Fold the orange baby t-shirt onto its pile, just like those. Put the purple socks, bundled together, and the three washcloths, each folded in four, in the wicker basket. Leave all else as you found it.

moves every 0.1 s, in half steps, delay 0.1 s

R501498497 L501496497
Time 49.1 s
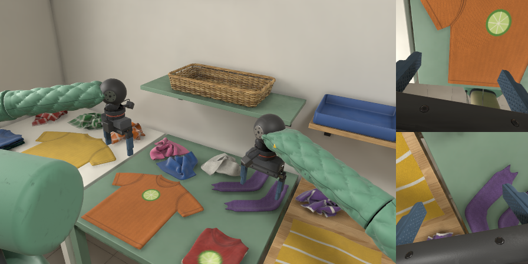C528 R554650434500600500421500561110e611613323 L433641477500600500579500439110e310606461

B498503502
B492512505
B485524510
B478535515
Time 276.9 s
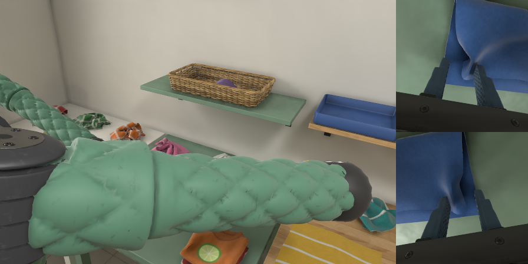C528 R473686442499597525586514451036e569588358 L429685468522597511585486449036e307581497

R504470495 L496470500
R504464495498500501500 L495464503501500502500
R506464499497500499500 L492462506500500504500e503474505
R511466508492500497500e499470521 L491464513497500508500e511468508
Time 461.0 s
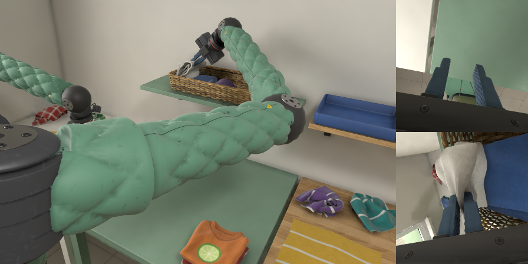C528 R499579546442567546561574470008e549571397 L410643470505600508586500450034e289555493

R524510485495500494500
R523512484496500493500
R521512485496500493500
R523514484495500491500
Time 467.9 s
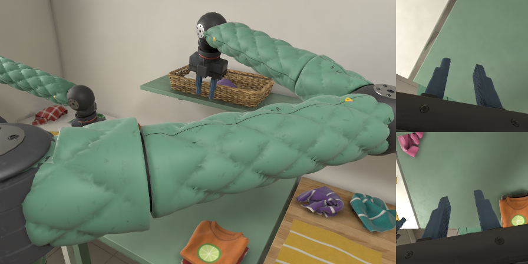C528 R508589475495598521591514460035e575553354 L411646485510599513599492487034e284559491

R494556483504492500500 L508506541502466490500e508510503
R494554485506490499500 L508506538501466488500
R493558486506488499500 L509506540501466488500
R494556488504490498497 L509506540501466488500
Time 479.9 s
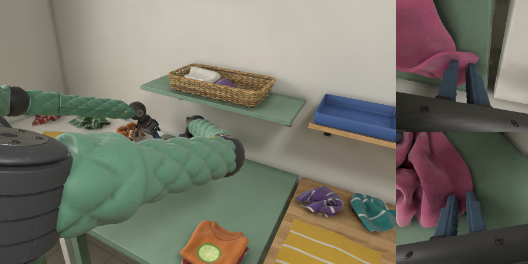C528 R489689558474585545587501549013e520604412 L458688575546587519438517576010e333603495

R500504496499500498493 L503502496500500500495
hold
hold
hold
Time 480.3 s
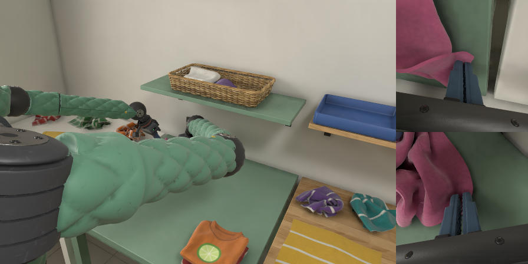C528 R489689558475586545587500549005e520604412 L458689575546587519438517576001e333603495

R500502496
hold
R500504496 L502502495
hold
hold
hold
hold
hold
hold
hold
hold
hold
hold
L501504497
hold
L502502495
hold
R500506496
hold
R500504496
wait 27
L497488495502498513516
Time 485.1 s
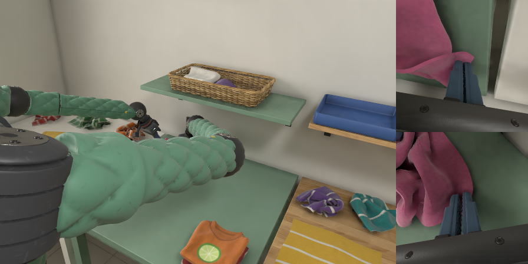C528 R489689558475585545587500549005e520604412 L458689575546587519438517576001e333603495

L494480492505498522533
L495474489506496526500
L491474491507496523500
L495480494506498515500
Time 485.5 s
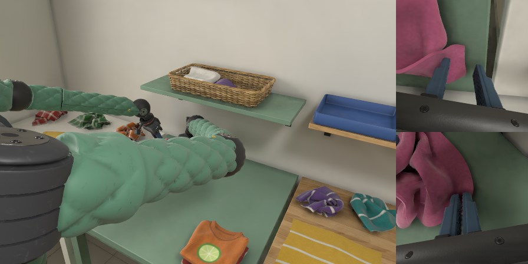C528 R489689558474585545587500549005e520604412 L457685574531592524434503575034e335597497

L496490497
hold
hold
hold
L501496497497496499500
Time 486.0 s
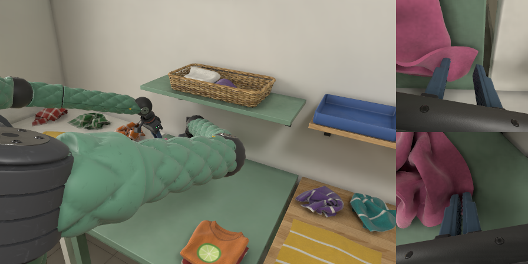C528 R489689558475586545587500549005e520604412 L456684574529593525434500575034e336596498

L501494497495492498500
L499494498492488497500
L497494499491484496500
L497492499488480495500
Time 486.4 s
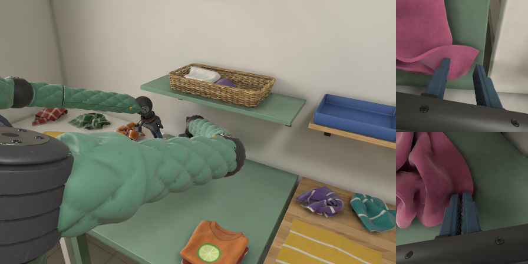C528 R489689558475585545587500549005e520604412 L456684574528593522429505570034e336596498

L496492497487478496500
L499490498487476496500
L497492499487476496500
L497492499485476497500
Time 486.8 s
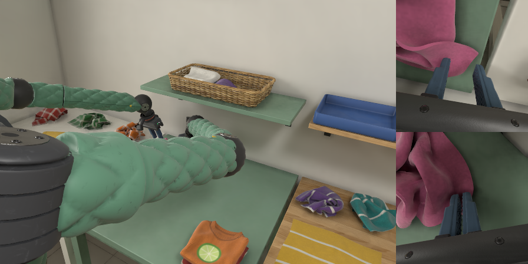C528 R489689558475585545587500549005e520604412 L456682575528594518419514556034e337597497

L499492498485476497500
L501492497485476497500
L499494498485476497500
L497494499486478498500
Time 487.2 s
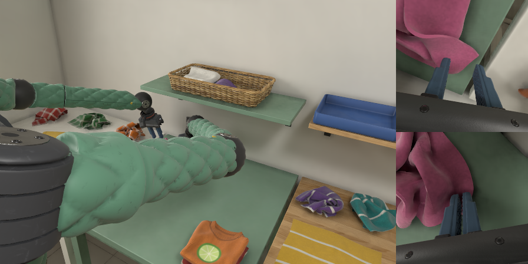C528 R489689558475585545587500549005e520604412 L455682575528595512410522539034e338597497

L499494498486476498500
L499494498486476498500
L499496498486476498500
L499496498487476500500
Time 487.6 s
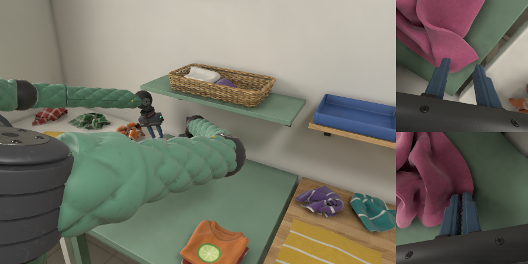C528 R489689558475585545587500549005e520604412 L455681575528596507406526522034e340598497

L501496497485476501500
L502496499483474502500
L504496498483472502500
L502496499483470502500
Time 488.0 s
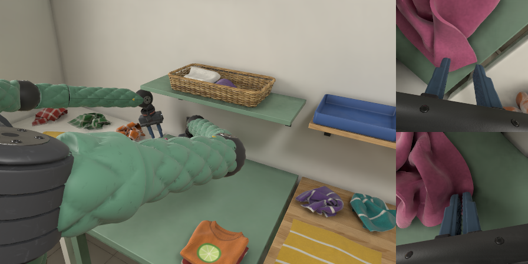C528 R489689558475585545587500549005e520604412 L455682575527596500404527498034e344598497

L500496500481470503500
L502498499480470506500
L504498498480470506500
L502498499483470506500
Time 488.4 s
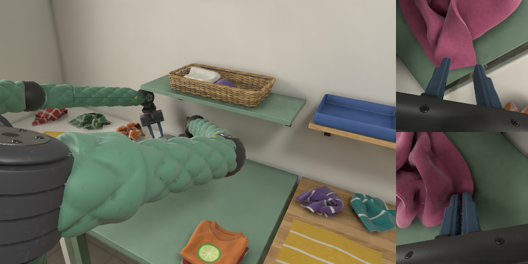C528 R489689558475585545587500549005e520603412 L456682576525596492406522473034e349599497

L500498500483470506500
L504498498483470506500
L502500499484472508500
L504500498484474508500
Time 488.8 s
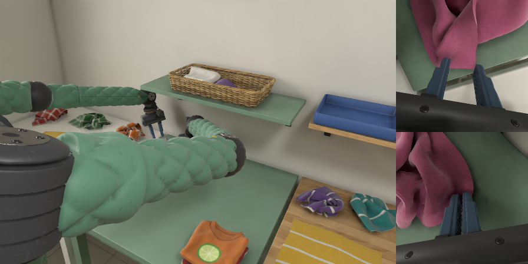C528 R489689558475585545587500549005e520603412 L456682576524596485413514453034e354599496

L502500499486478507500
L501500497490480507500
L501502497492484506500
R500502496 L501502497493488504500
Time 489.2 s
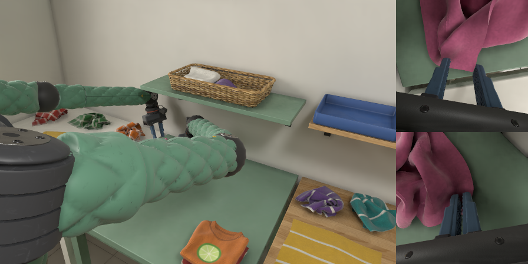C528 R489689558475585545587500549005e520603412 L456683577521595479423503436034e362599495

L502502495495492503500
L502506495
L500510496
L501512493
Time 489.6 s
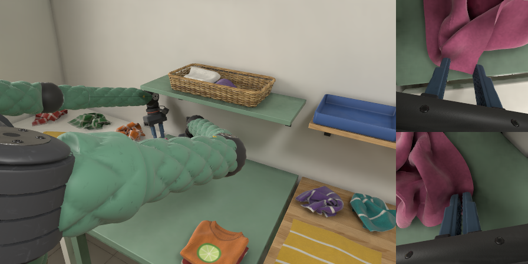C528 R489689558475586545587500549005e520603412 L457685577521595477426500433034e365599495

L501510493
L500504496
hold
hold
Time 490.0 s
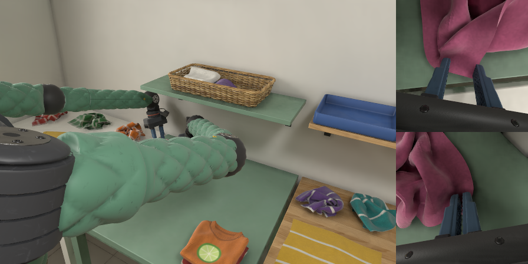C528 R489689558475586545587500549005e520603412 L457688577521595477426500433034e366600494

hold
L500496496
L502498495
L501500493
L501502493
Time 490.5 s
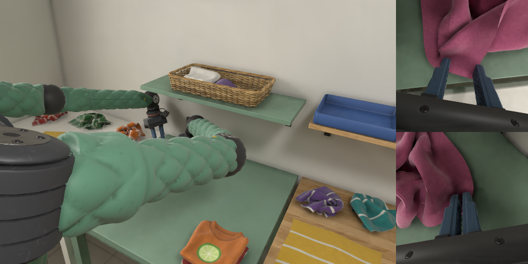C528 R489689558475585545587500549005e520603412 L457688577521595477426500433034e367601494

L501502493
L501500493
L499500494
L499500494
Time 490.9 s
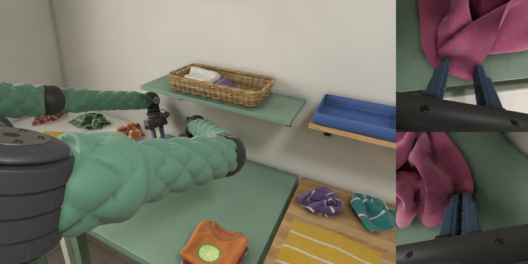C528 R489689558475585545587500549005e520603412 L457689576521595477426500433034e367601494

L501500493
hold
hold
hold
L499502494500500500493
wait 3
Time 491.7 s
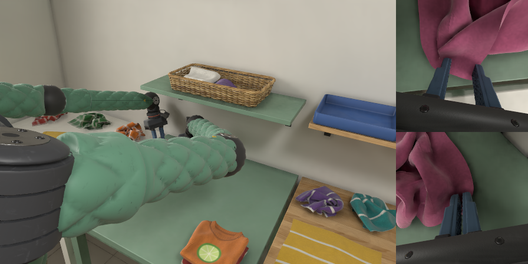C528 R489689558475585545587500549005e520603412 L457689576521595477426500433027e367601494

hold
hold
L499500494498500501493
hold
hold
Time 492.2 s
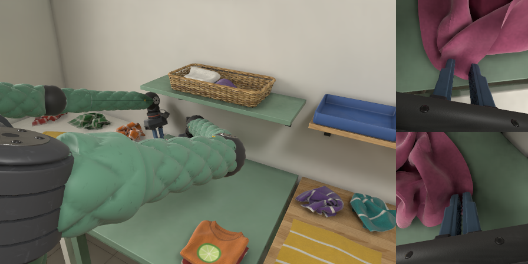C528 R489689558475585545587500549005e520603412 L458689576521595476426499433021e368601493

L499502494501500502497
L499502494501500502492
hold
L497500495500498500497
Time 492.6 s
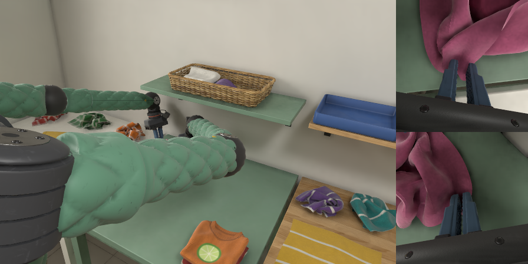C528 R489689558475585545587500549005e520603412 L458689576520595477426499433014e368601493

hold
L497502495500500500494
L497502495500500500494
hold
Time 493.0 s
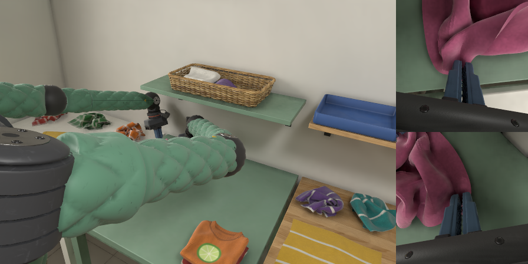C528 R489689558475585545587500549005e520603412 L458689576521595477426499432003e368601493

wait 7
L497500495
hold
L498502496
hold
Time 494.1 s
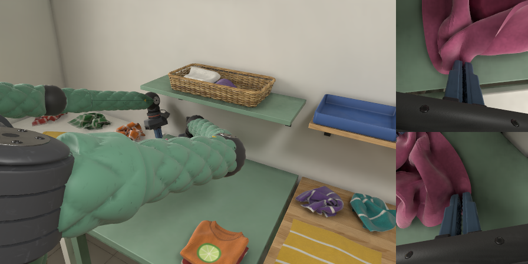C528 R489689558475585545587500549005e520603412 L458689576521595476426499432003e368601493

hold
L497502495
hold
hold
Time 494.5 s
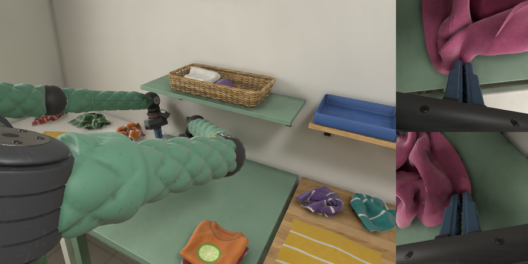C528 R489689558475585545587500549005e520604412 L458689576521595477426499432003e368601493

hold
hold
hold
hold
hold
hold
hold
hold
hold
hold
L497500495
hold
L497502495
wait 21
R502502495502500499500 L497500495500502500500
R501500493 L497498495502504499500
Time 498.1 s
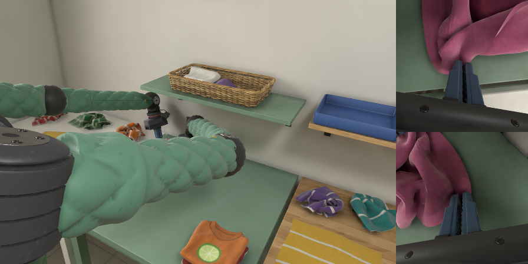C528 R489689558475585546587500549005e520604412 L458689576521595476426499433002e368601494

R502496490 L498494492502506499500
R502492490 L497492490502506499500
R502488490502500499500 L497486490504508498500
R501484488504500498500 L497482490504510498500
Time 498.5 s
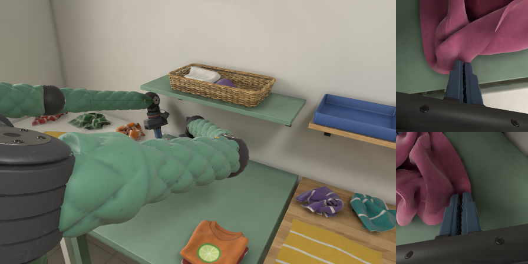C528 R489688557475585546587500549004e522603411 L457689575521595477424501436001e366601494

R503480487 L497480490503510496500
R503480487502500499500 L497480490503510496500
R502482490502502499500 L498482492501510497500
L501488493502506499500
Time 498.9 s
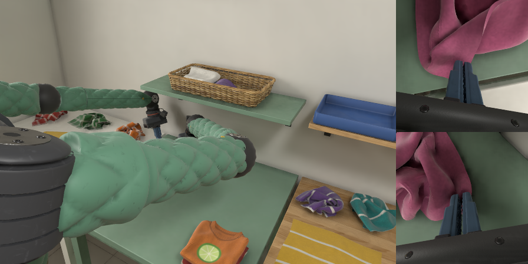C528 R490685555476584548588498548004e526601408 L457685574521595477418504442001e361600495

R503494496502500499500 L500494496
L499496498500500500500
hold
hold
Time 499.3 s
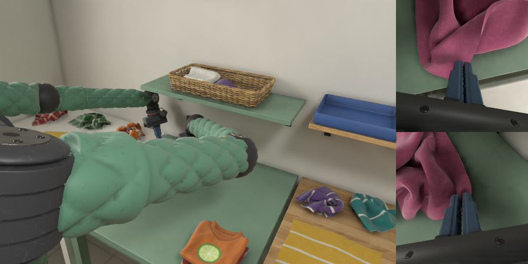C528 R490685555476584548588497548004e527601408 L457685574521595477418504443001e361600495

R507494487 L496488493504502498506
R516494478502502499500 L492482493508504494509
R528492468503504496500 L487474496513506491500
R536490461503506496500 L486470494517510489512
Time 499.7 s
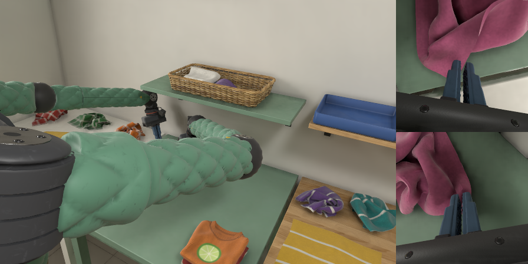C528 R493685552478584549588496547004e531600405 L456683574524595481417510446010e353599496

R543490453503508496500 L481464489519512488500
R543494449500510496500 L479464486519514488505
R540494446498512496500 L477466485519516488500
R534494449497514499500 L477470481518516491504
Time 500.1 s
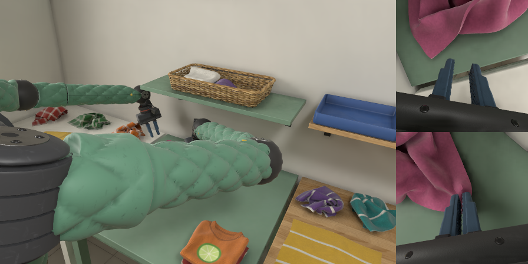C528 R502683542484584551591493540004e542598396 L451676572530595492413524457023e336598497

R532496448496518502500 L472472476519516493500
R529494447496520502500 L473472473519518493503
R525494447495522503500 L471476470518520495500
R520496447493526504500 L470476468517520498503
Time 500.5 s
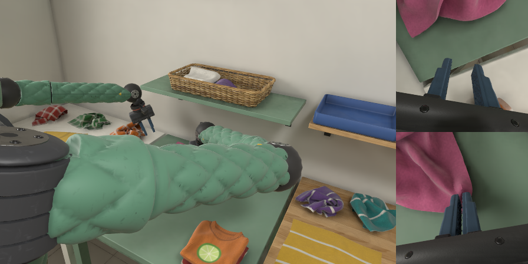C528 R507683533489585551596495529004e548596389 L446671567534594500410533470030e325596496

R519496445493528504500 L469476466518518500500
R514496448494528505500 L473478464516518501500
R508496451494528505500e509502487 L477480464512518501500
R505498453493526504500 L479482468508514503504
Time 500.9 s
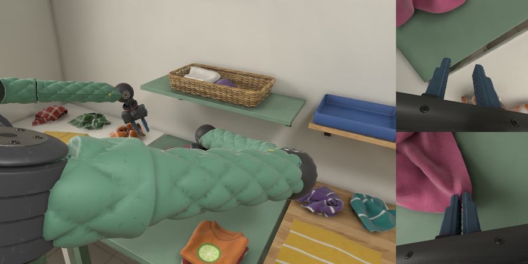C528 R511683521498588548600499506004e555595380 L439667560535594507407535489033e310593494

R501496454495526503500 L481482467508514503500
R499496453496526505500 L481482467506514504503
R498496452496524505500 L483484466505512504500
R496498453494524505500 L484484468505510504500
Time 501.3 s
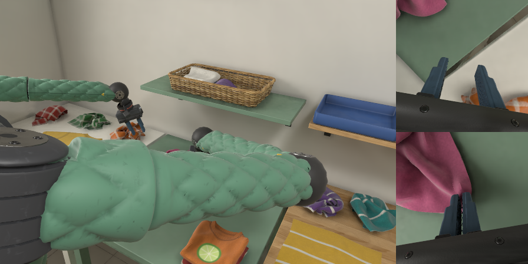C528 R511682511504589545599502487004e558596375 L435664553533594509406533500040e303591493

R494498454494524505500 L485486467506510504500
R492496453494526505500 L484486468505510506503
R492496453494526505500 L485486470505510506500
R489496452494524505500e500506496 L485486470505508504500
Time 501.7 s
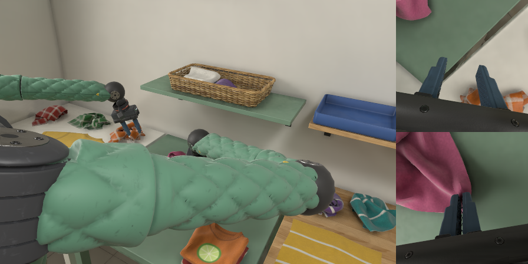C528 R509682502508592540595505469004e560598370 L432661547530595511405530508043e299589492

R488498450495524503500 L484488468505508504500
R485496454495526503500 L485488470505510504500
R483498453496526505500 L485486470505510504500
R481496454496526505500 L485486470505510504500
